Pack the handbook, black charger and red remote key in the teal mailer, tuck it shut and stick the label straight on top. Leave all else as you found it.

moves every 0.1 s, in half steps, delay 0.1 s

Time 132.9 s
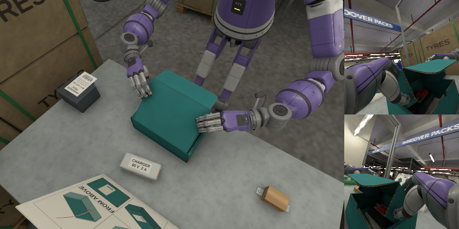C559 R478639355545564438491434425053t515513624i521581626m504580625r488581621e482626472 L526639323426564518566566537054t515488624i521418626m504419625r488419622e636619367

Ri500498500 Lt501486499i500508500m500504500
Lt501491499i500506500m500503500
Rt501501500 Li500506500m500504500r500503500
R501500498t501502500 Lt501499500i500504500
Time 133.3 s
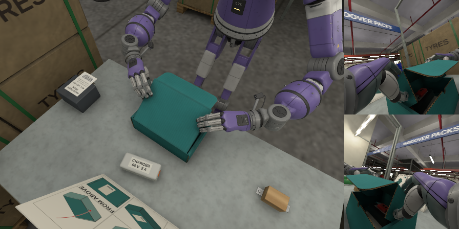C559 R479641356544563436492432427053t515512624i521580626m504580625r488581621e483626472 L527641324425564517565568535043t514478624i521420626m504421625r488424622e636619368

Lt501502501i500503500m500502500
Ri500501500 Lt501503501e490514512
Rt501503500i500501500 Li500501500e480526525
Lt501503500m500501500e473534533
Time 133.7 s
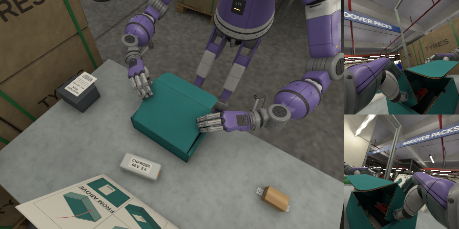C559 R479641356544564437492433427053t515512624i521580626m504580625r488581621e483626472 L527641324425564517565568535044t514480624i521421626m504422625r488426622e635620368

L498500499500500500500e468534534
L503498499e469532532
Rt501503500 L519480487t502503500i499499499m500499500r500497500e494510513
L534464477501496496500t502507501i499497500m500496500r500492500e525486493
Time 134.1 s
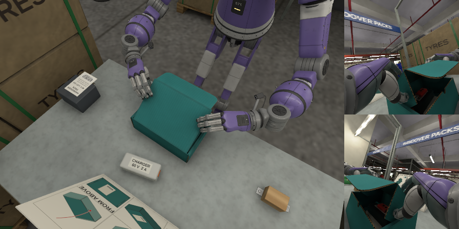C559 R478641356544563437492433427053t515513624i521581626m504580625r488581621e483626472 L527641323425564517565568535046t513482624i522420626m504422625r488426622e629627375

L539450483502486488500t501508500i500496500m500494500r500490500
Ri500499500 L530446497504478480500i500496500r500492500
L520444510505474477500
Ri500498500 L515446517506474475500e562438471
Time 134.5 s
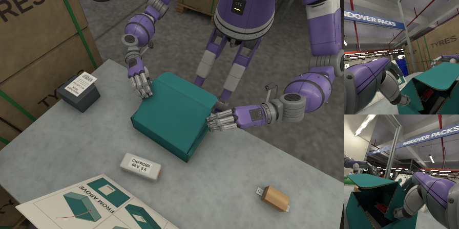C559 R478641356544563437492432427052t515514624i521581626m504580625r488581621e483626472 L534632321429569512567562541058t515490624i521417626m504416625r488417622e639621372

L513446519505474477500
L512446516505472477500
L507448517504470474500
Rt500500501 L495454522504470474500
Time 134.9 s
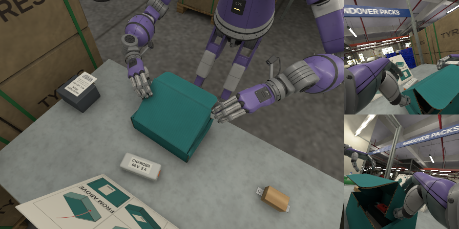C559 R478641356544563437492432427052t515514624i521581626m504580625r488581621e483626472 L538620324443582501567546558060t515491624i521415625m504416625r488415622e647613369

L463468537503472476500
Ri500497499 L433480552505476478500
L413490563503478482500
Rt500500499 L409496564503482484500
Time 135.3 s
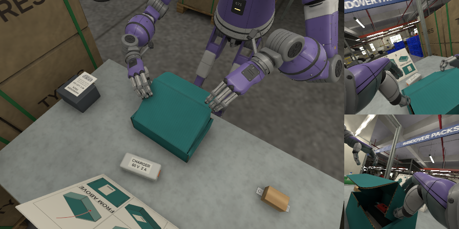C559 R479641356544563437492433427052t515514625i521581625m504580625r488581621e483626472 L531615331456589495562535570060t515491624i521415625m504416625r488415622e631620365

L409502564503486484500
Ri499497500 L419506558502488486500
Rt501500500 L444524545501490490500
L470540530
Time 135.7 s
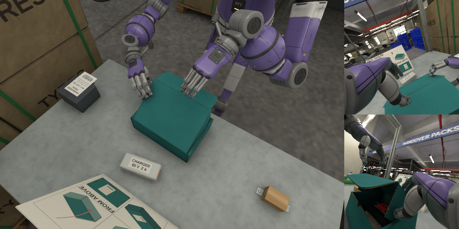C559 R478641356544564437492433427052t515513624i521581625m504580625r488581621e483626472 L512615345467594492556527578060t515491624i521415625m504416625r488415622e603625364

L491552514
L500554506500500500500
Ri500497501 L505552506e531512516
L505546506e527508513
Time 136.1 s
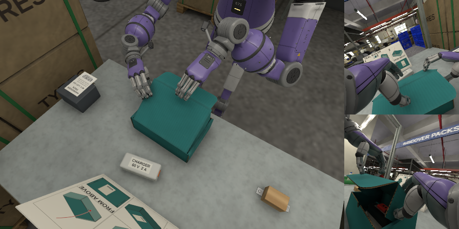C559 R479641356544563437492432427052t514513624i520581625m504580625r488581621e483626472 L510626348468595491555526579060t515491624i521415625m504416625r488415622e601628369

L504528501
Rt502501500i501498500
hold
hold
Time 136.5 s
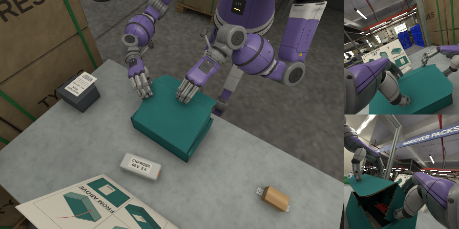C559 R478641356544563437492432427052t514512624i521579626m504580625r488581621e483626472 L510630348468594491555526579060t515490624i521415625m504416625r488415622e605629371

R482484511t501504500i500498499m500497500r500497500
R460468519503502499500t501509500m500491500r500491500
R447464502510510495500t500512500m500489500r500488500
R446472477520516490500t501514498i499491499m500497499r500494500e440454490 Lt500500501
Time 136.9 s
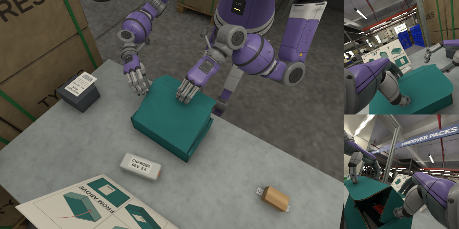C559 R475638358544564437491433426046t515516624i521577625m504577625r488578621e480625474 L510630348468594491555526579060t515491624i521415625m504416625r488415622e605629371

R448478458527518488500t499500500i500499500m500499500r500499500
R448480452528520486500t500501500i500496500m500498500r500498500
R452484447528522486500t499499501i500497501
R459488443528524486500i500497500
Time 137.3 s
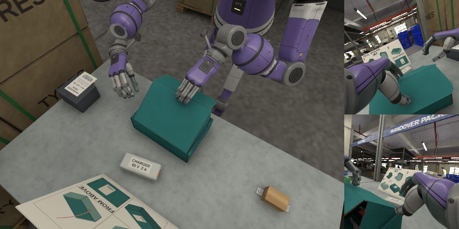C559 R463633350543571444475449417033t515524624i521573625m504571625r488570621e468615469 L510630348468594491555526579060t515491625i521415625m504416625r488415622e605629371

R473498433528524486500i500496500 Lt500501500
R491510424528522486500t501515496i500493498m500495499
R512522414527520488500t500501500i500499500m500499500 Lt500501499
R530532405524520489500t500498500
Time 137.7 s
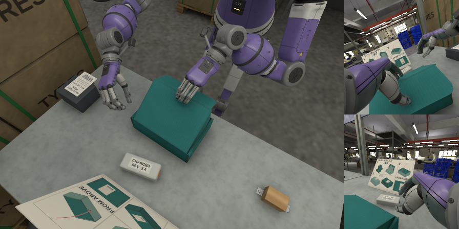C559 R459634336542577452458470415020t515532623i521566624m504567625r488569621e463609455 L510630348468594491555526579060t515491625i521415625m504416625r488415622e605629371

R543540403524520489500
R546542408522518490500
R544546426517514493500
R542552448510508495500 Lt500499500
